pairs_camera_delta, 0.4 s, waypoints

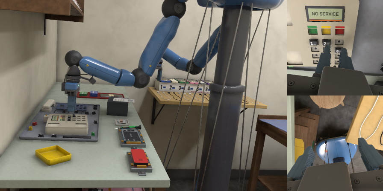R 63 -111 2026, -8 97 21, 82 -5 57, 94. L -325 57 1342, -9 97 21, -4 -21 98, 21. Base. Camera 441, 8 -97 -21

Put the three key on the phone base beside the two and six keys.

R: position x=+0 y=+0 z=+0 | L: position x=+18 y=-21 z=+84 rotation rx=-3.4 ry=+37.9 rz=+8.1 grip=+3 | base forward=+0 left=+0 turn_left=+0.0
